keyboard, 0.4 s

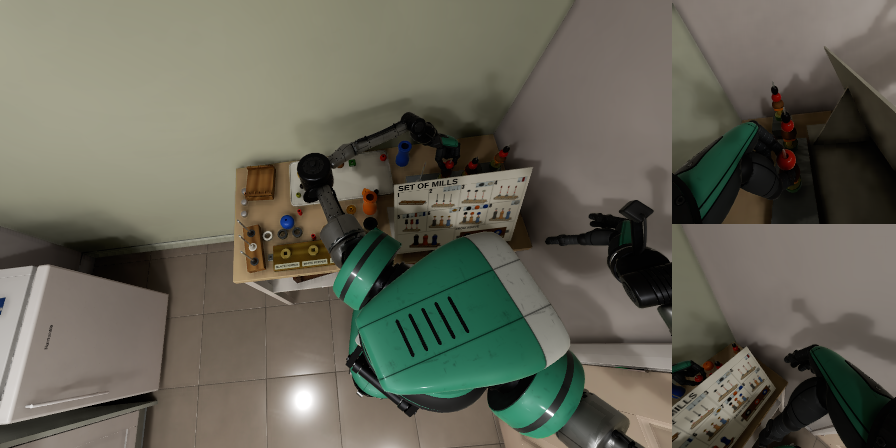R 433 632 217, -32 84 44, 90 13 42, 96, tips 15 -12 123, 21 106 124, 4 106 125, -13 107 122, -28 104 102. L 295 926 556, 17 89 -42, -92 0 -39, 3, tips 16 -33 123, 16 -59 124, 7 -44 66, -10 -42 59, -21 -41 53. Base. Camera 1070, -9 93 36, 100 9 0

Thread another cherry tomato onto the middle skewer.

L> f1 x3 thumb -1 -4 1 index 0 3 2 middle -1 1 8 ring 0 2 7 little 0 2 6
